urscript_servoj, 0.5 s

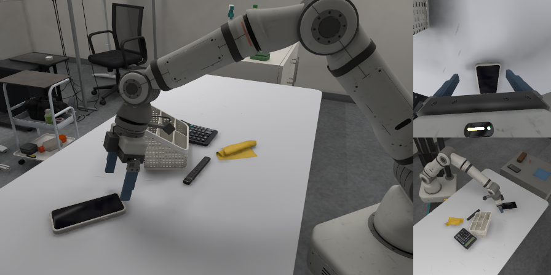R joints -58 38 81 15 48 -46, 380 591 55, -3 31 -95, -100 -10 1, 110. Torso joints 298. Camera -256 676 493, 80 -38 -46, -42 -91 3
servoj([-1.0108, 0.6575, 1.4123, 0.2595, 0.8411, -0.8055])
rq_move(0)
set_torso([0.298])

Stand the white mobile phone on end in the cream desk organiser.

servoj([-1.0371, 0.6590, 1.4468, 0.3246, 0.7504, -0.8299])
